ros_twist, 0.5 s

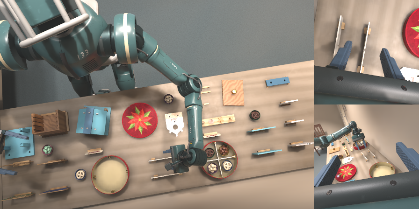R 448 -177 371, 27 96 -9, 96 -27 1, 110. L 503 338 112, 3 -50 -86, -100 -8 1, 56. Base. Camera 465 300 1182, -20 1 -98, 6 100 0

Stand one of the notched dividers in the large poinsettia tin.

right_twist: {linear: {x: 0.000, y: 0.000, z: 0.000}, angular: {x: 0.00, y: 0.00, z: 0.00}}
right_gripper: {position: 0.110}
left_twist: {linear: {x: -0.001, y: -0.045, z: -0.121}, angular: {x: 0.00, y: 0.00, z: 0.04}}
left_gripper: {position: 0.020}
cmd_vel: {linear: {x: 0.000, y: 0.000}, angular: {z: 0.000}}
